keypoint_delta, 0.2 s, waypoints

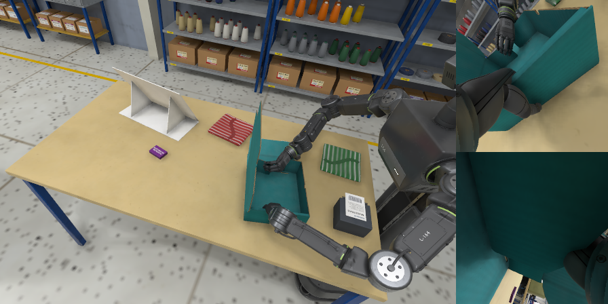R 235 861 740, -85 52 13, -15 0 -99, 0, tips 9 31 104, 20 42 106, 3 42 105, -10 42 101, -25 40 92. L 239 880 490, -3 100 1, -8 1 -100, 14, tips 12 -24 104, 16 -50 104, 4 -52 104, -10 -53 102, -25 -55 92. Base. Camera 906, 5 72 69, 100 -7 0

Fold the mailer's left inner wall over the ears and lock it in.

R498506500t506522490i497490496m500498499r500500500l501499500 L498513500508500503507501491t500496501i501502501m499502501r499504500l502505500 B500500500
